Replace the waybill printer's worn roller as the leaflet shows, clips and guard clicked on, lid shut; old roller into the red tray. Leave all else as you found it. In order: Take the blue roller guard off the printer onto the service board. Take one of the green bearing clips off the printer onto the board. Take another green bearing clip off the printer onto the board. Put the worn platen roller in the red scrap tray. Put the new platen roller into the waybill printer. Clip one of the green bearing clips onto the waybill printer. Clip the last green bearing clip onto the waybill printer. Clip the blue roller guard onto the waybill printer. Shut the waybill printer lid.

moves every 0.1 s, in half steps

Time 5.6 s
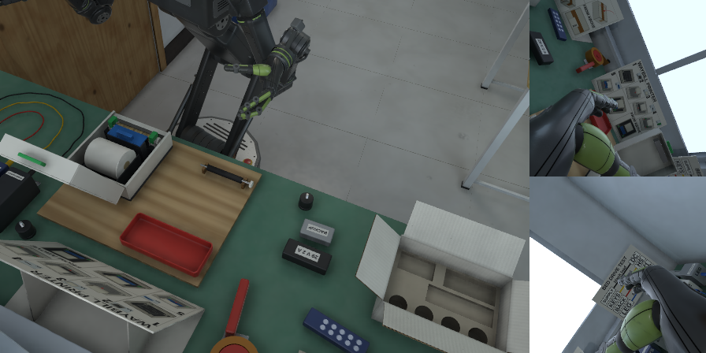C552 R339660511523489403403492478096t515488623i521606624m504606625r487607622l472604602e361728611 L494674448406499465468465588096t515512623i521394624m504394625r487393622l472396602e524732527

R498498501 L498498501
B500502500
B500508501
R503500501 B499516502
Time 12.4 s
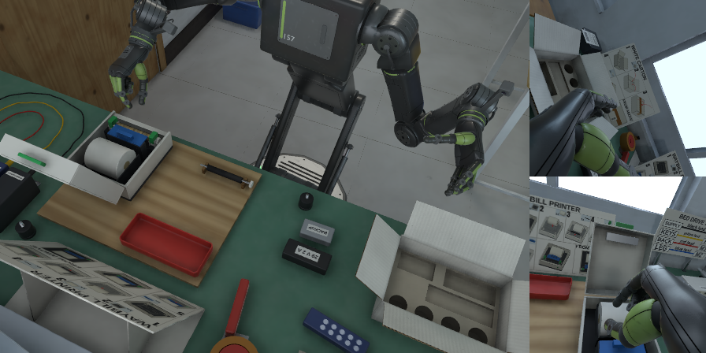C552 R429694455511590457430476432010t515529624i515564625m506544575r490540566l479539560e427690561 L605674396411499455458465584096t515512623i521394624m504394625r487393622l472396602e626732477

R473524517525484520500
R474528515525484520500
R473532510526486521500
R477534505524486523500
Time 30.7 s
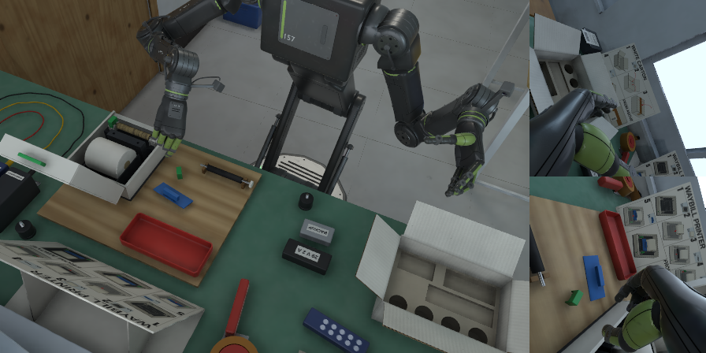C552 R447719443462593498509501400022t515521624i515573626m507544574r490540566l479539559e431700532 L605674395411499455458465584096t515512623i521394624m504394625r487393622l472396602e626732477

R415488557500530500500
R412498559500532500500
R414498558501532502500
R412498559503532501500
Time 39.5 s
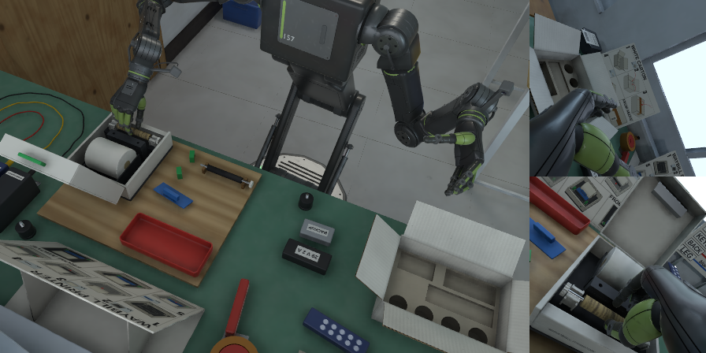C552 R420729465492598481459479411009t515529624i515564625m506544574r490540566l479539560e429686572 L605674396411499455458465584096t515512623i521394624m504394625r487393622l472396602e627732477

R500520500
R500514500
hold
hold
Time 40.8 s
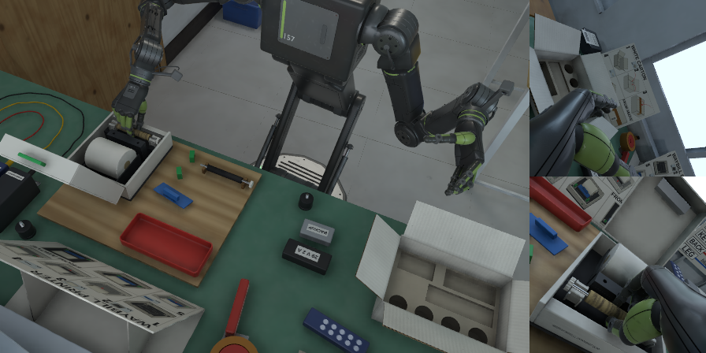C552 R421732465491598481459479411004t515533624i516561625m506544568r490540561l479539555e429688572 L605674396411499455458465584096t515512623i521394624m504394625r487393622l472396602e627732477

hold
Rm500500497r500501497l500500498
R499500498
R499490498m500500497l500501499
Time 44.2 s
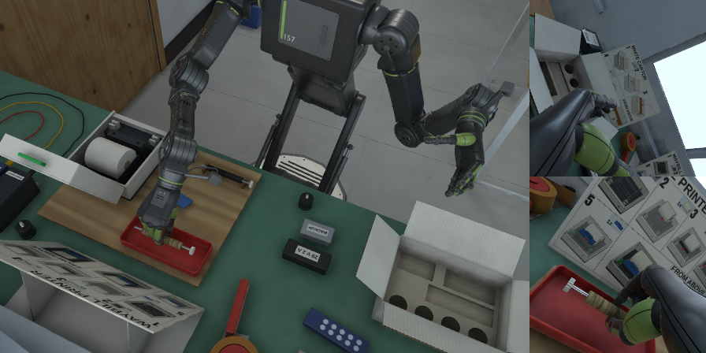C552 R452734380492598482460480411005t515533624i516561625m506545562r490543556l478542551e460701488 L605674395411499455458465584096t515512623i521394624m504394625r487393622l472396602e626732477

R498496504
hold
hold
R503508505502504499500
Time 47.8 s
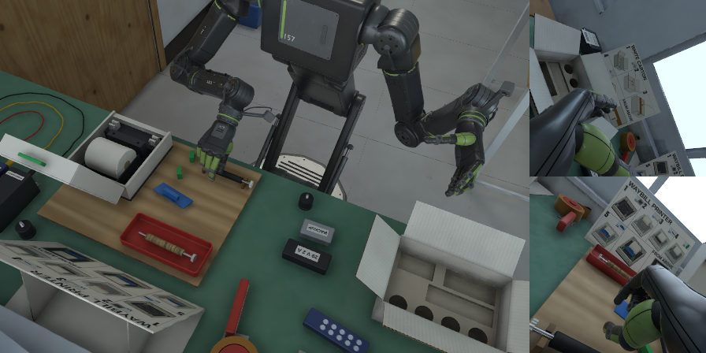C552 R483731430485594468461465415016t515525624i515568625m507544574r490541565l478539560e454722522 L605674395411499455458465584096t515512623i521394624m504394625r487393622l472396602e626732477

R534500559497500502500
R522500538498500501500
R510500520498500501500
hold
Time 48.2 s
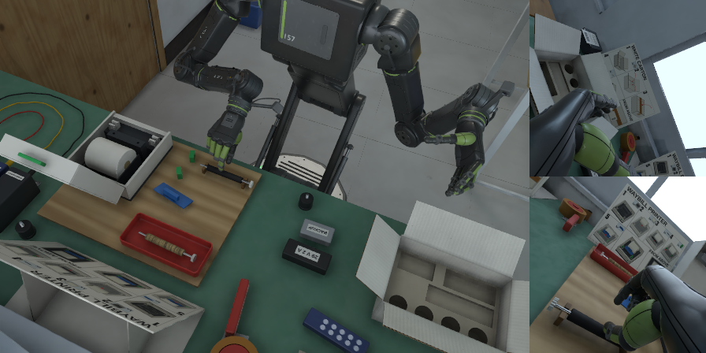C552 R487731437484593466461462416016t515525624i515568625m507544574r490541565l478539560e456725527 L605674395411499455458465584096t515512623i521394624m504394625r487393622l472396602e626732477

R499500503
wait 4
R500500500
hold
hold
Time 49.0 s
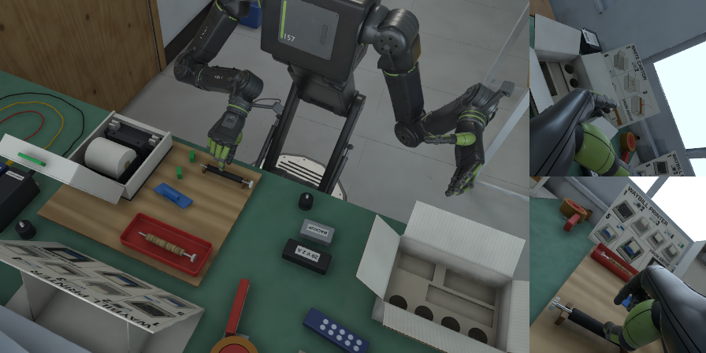C552 R487731436484593466461462416016t515525624i515568625m507544574r490541565l478539560e456725527 L605674395411499455458465584096t515512623i521394624m504394625r487393622l472396602e626732477

hold
R498516501500498500500
R500532500
R501536502
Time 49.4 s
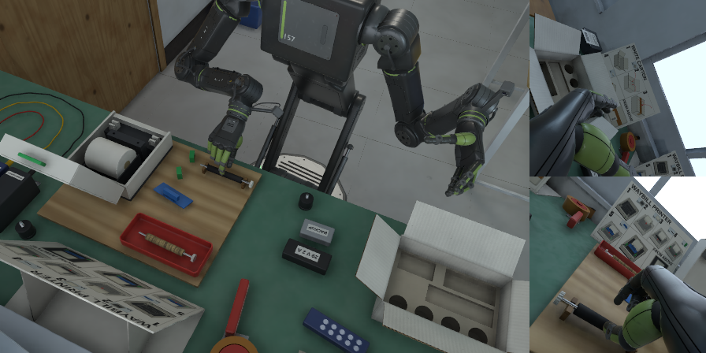C552 R487736436484593466462463415016t515525624i515568625m507544574r490541565l478539560e456726529 L605674395411499455458465584096t515512623i521394624m504394625r487393622l472396602e626732477

R499530503t500504501i500497501
R499526503e498500508
R498520501t500504500i500496500
R498512501500500500500t500506500i501494500
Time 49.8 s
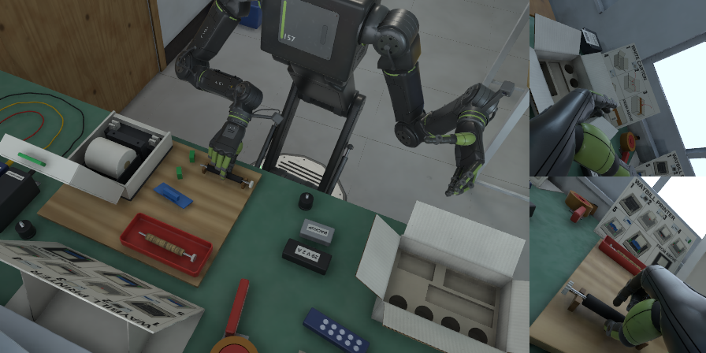C552 R487741436484593466462462415011t515528625i515565626m507544574r490541565l478539560e456726531 L605674395411499455458465584096t515512623i521394624m504394625r487393622l472396602e627732477

Rt500501500i501494500
Ri501495500
Ri500494500
Rt500504499i500497499
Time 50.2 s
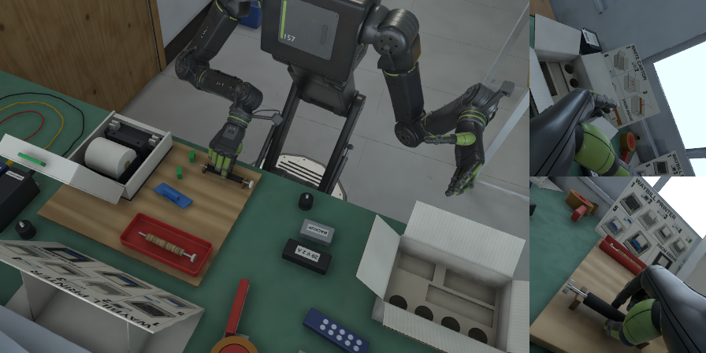C552 R487741436484593466462463415008t515529625i516559626m506544574r490541565l478539560e456726532 L605674395411499455458465584096t515512623i521394624m504394625r487393622l472396602e627732477

Rt501510497i501492497m500500499r500500499l501501499
Rt501516496i502488495m500500497r500500497l501500497
Rt501517495i502486495
R498494501m500500497r500500497l501500497
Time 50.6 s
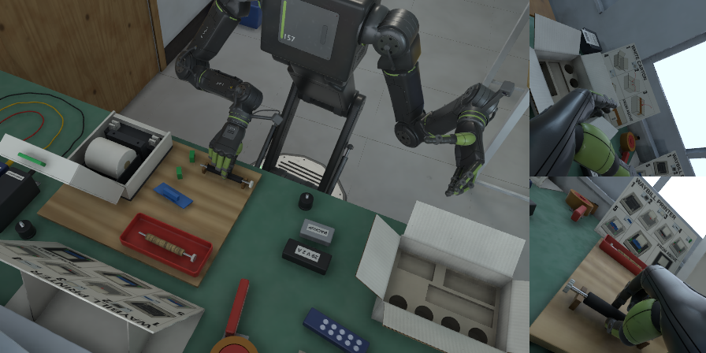C552 R487742436484593466462463415005t515531624i516559625m507544572r490540563l479539557e456726532 L605674395411499455458465584096t515512623i521394624m504394625r487393622l472396602e627732477

R498478501t501515496m500500497r500500497l501500497
R498456501m500500497
R498434501m500500497r500500497l500500498
R494420502m500500497l500500498
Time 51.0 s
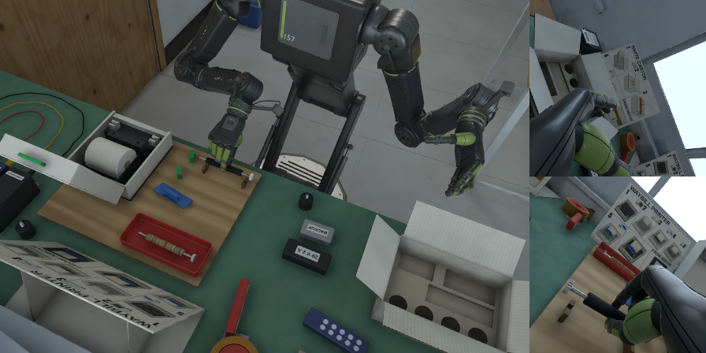C552 R487731436484593466462463415005t515531625i516559625m507544568r490540560l479539554e456725528 L605674395411499455458465584096t515512623i521394624m504394625r487393622l472396602e627732477

R470424512502500499500m500500497r500501497l500500498e473476477
R444438524504500500500e454466503
R422464534506500498500m500500497l500501499e444464539
R411486539505500497500m500500497r499501499l500501499e442464566
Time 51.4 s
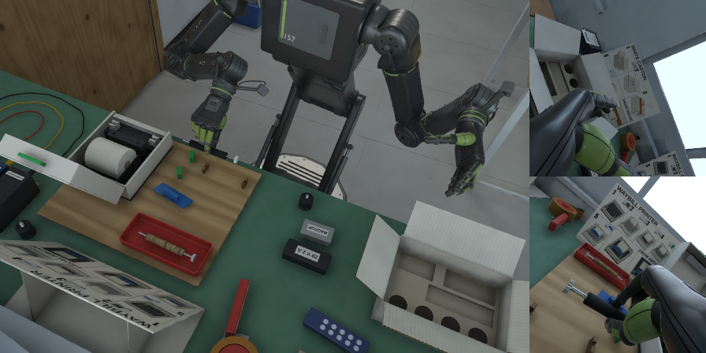C552 R474720442485594469462466414005t515531625i516559625m507544565r491541557l479540552e447719529 L605674395411499455458465584096t515512623i521394624m504394625r487393622l472396602e626732477

R406498542505500497500e442460580
R409498540505500497500e448452581
R406498539508500497500m500501499r500501499l500501499
R406498539508500497500
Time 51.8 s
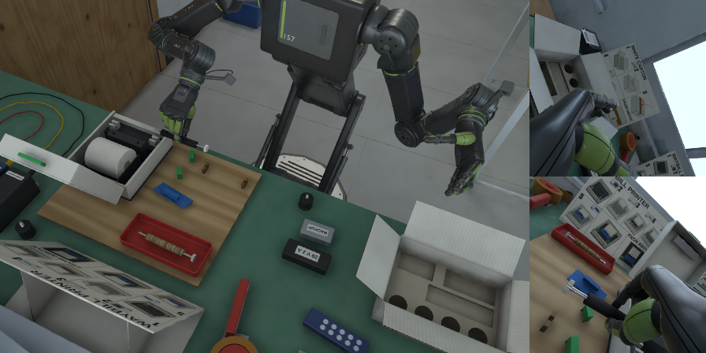C552 R453720451488596474461471413005t515531625i516559625m507545563r490542556l478541551e435709547 L605674396411499455458465584096t515512623i521394624m504394625r487393622l472396602e627732477

R408498538505500497500
R408498538505500497500
R409498540506500498500
R409498540506500498500
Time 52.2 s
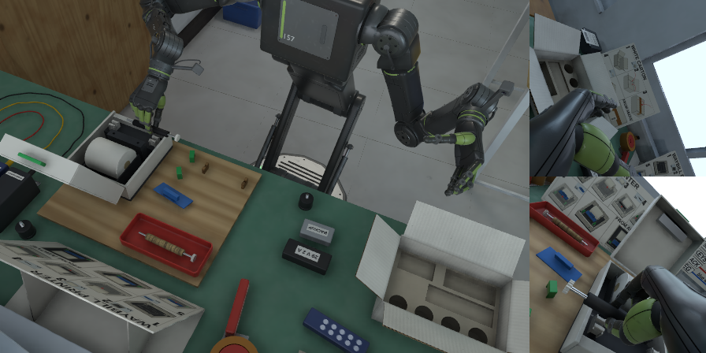C552 R433720459490597478460476411006t515531625i516559625m507545562r490542556l478541551e429694564 L605674396411499455458465584096t515512623i521394624m504394625r487393622l472396602e627732477

R416504535505502497500
R427510531505502497500
R459522517
R487528506
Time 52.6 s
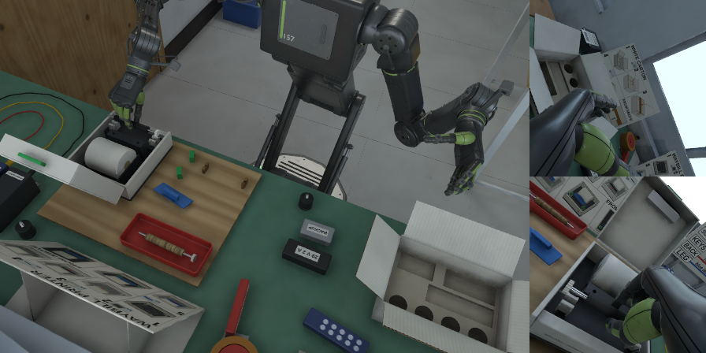C552 R420724465492598481459479411006t515531625i516559625m507545562r490542556l478541551e428683572 L605674396411499455458465584096t515512623i521394624m504394625r487393622l472396602e627732477

R500520500
hold
hold
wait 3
R502498499
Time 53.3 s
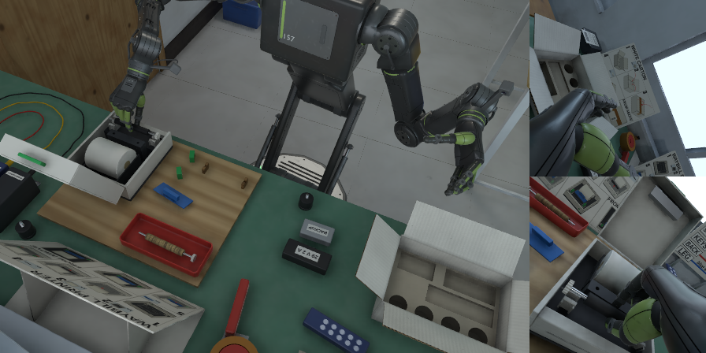C552 R420726465491598481459479411006t515531625i516559625m507545562r490542556l478541551e428684572 L605674396411499455458465584096t515512623i521394624m504394625r487393622l472396602e627732477

hold
R502498499
hold
hold
R503500501500502500500
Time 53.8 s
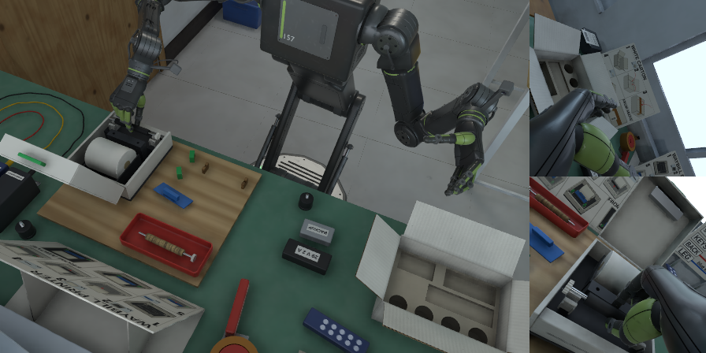C552 R421726464491598481459479411006t515531625i516559625m507545562r490542556l478541551e428684572 L605674396411499455458465584096t515512623i521394624m504394625r487393622l472396602e627732477

R503504501500504500500
R503508501
R502510499
R500512500
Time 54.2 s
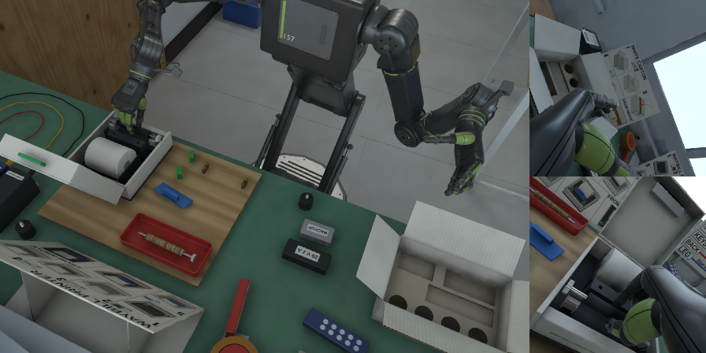C552 R421728464491598481458479412006t515531625i516559625m507545562r490542556l478541551e428686572 L605674396411499455458465584096t515512623i521394624m504394625r487393622l472396602e627732477

R500510500
R501510502
R501508502e500498500
R500506500e499498498
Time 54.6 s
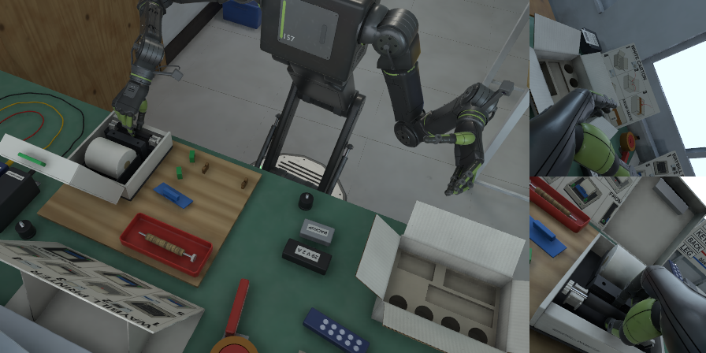C552 R421730464491598481458479412006t515531625i516559625m507545562r490542556l478541551e429686572 L605674396411499455458465584096t515512623i521394624m504394625r487393622l472396602e627732477

R500504500
hold
hold
R500498500t501511497i502489497l500501500
R501494502t500504499i500496499l500501500
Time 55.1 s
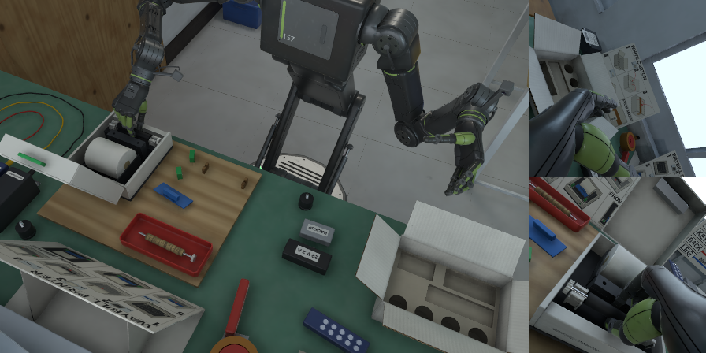C552 R421731464491598481458479412006t515531625i516559626m507545562r490542556l478541551e429686572 L605674396411499455458465584096t515512623i521394624m504394625r487393622l472396602e627732477

Rt500499500i500501500l500499500
Rt500497500i500503500l500499500
Rt500495500i499504500
hold
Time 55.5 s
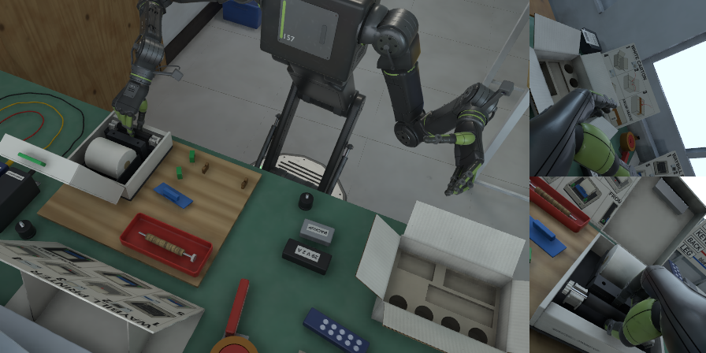C552 R421730465491598481458479412010t514529625i515562626m507545562r490543556l478541551e429686572 L605674396411499455458465584096t515512623i521394624m504394625r487393622l472396602e627732477

hold
Rt500496500i500502500
Ri500503499
R500498500t501495500
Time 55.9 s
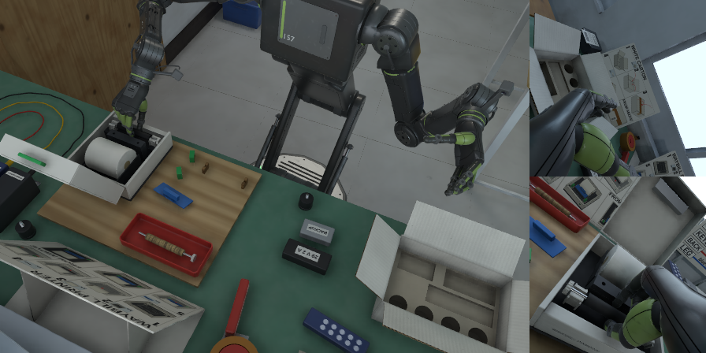C552 R421730464491598481458479412011t515528624i515562625m507545562r490543556l478541551e429686572 L605674396411499455458465584096t515512623i521394624m504394625r487393622l472396602e627732477

R500482500t500495501i499504500
R502460499t500492501i499508501m500500501r500500501l501500501
R512448497502496503500t500491500i499511500m500499505r500500503l501500503
R528450492507492507500t500496500i500507500m500499506r500499503l501499503
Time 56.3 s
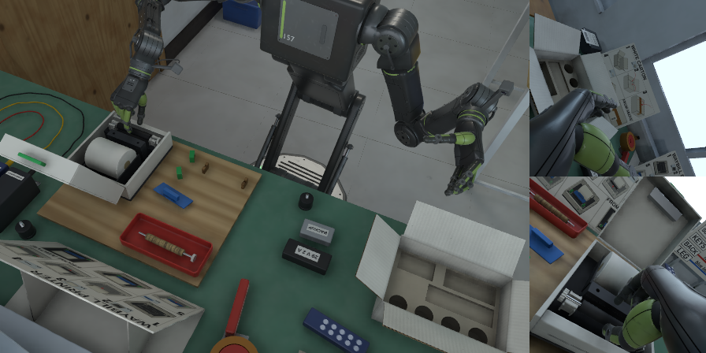C552 R422724464490598482459479411021t515521625i515570625m507545564r490542557l478541552e428684571 L605674396411499455458465584096t515512623i521394624m504394625r487393622l472396602e627732477

R551464484510486512500t501500500i500503500m499500506r500498507l501499506
R574486478515478516500t500502500m499500506
R585496476517474520500m500499505r500500504
R586498475517474520500m500500502r500500502l500500502
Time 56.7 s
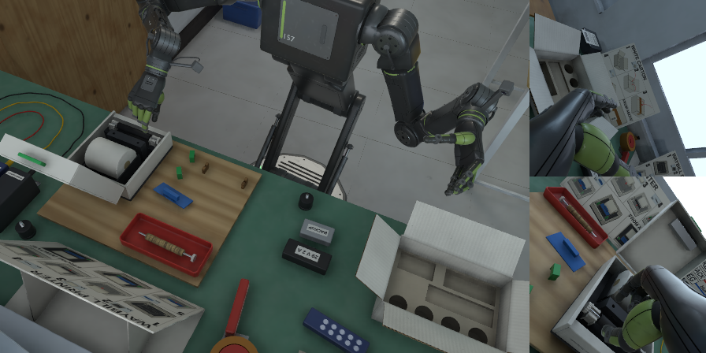C552 R436719460481598490474485404023t515521625i515573625m506544572r490541564l479540558e427692560 L605674396411499455458465584096t515512623i521394624m504394625r487393622l472396602e627732477

R586500475517476520500m500500502r500500502
R586500475517476520500m500500502
R580504477518474517500m500500502l500500501
R572512479518474517500m500500501
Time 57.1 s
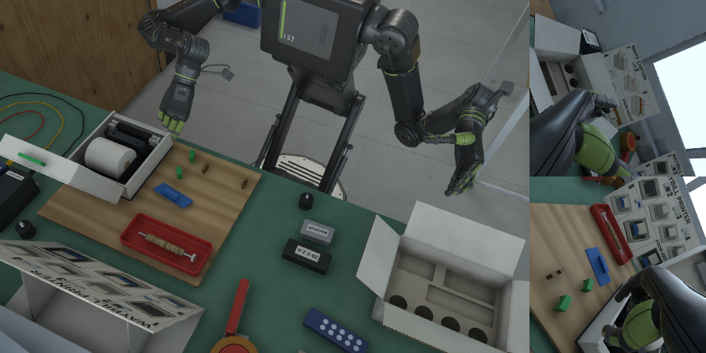C552 R454720455468595498494496400023t515521624i515573625m506543574r490541566l479539559e430701540 L605674395411499455458465584096t515512623i521394624m504394625r487393622l472396602e627732477

R553534487513482513500
R530560495
R513568501
R504556502
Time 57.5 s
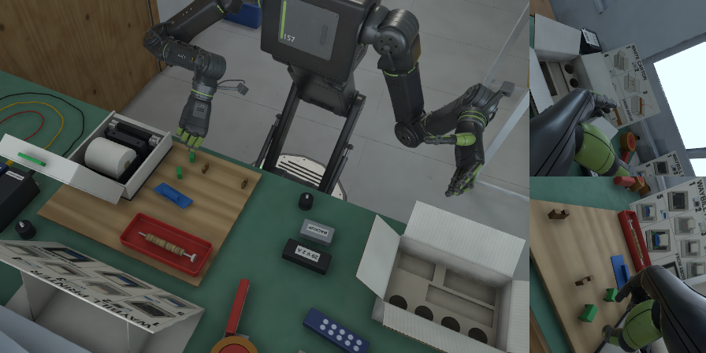C552 R462731453462592501502502400023t515521624i515573625m506544574r490541566l478539560e435707535 L605674395411499455458465584096t515512623i521394624m504394625r487393622l472396602e627732477

R499534503
R498512501
hold
hold
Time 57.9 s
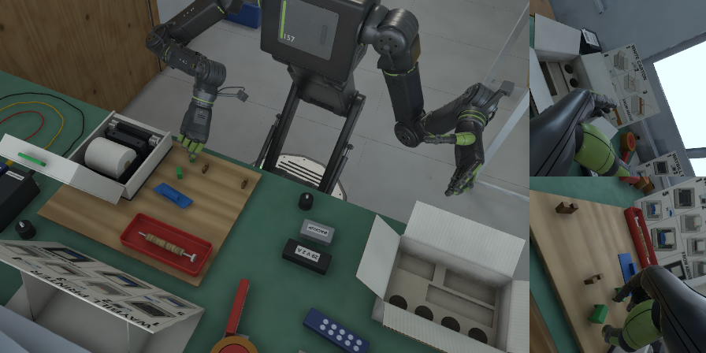C552 R462735453462593501502502400023t515521624i515573625m506544574r490541566l478539560e435708537 L605674395411499455458465584096t515512623i521394624m504394625r487393622l472396602e627732477

hold
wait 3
R497498502
hold
hold
